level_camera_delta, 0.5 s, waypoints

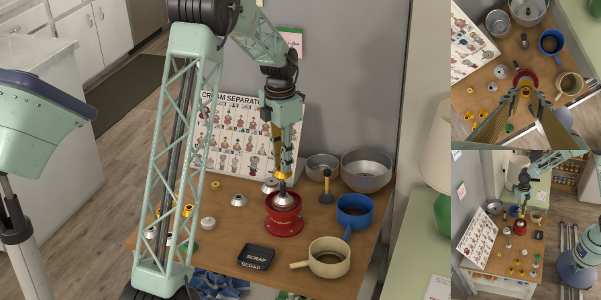R 93 1003 1468, 0 100 0, 44 0 -90, 28. Base. Camera 1992, -4 54 84, 100 8 0

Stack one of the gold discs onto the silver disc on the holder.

R501563501500500500494 B500500500
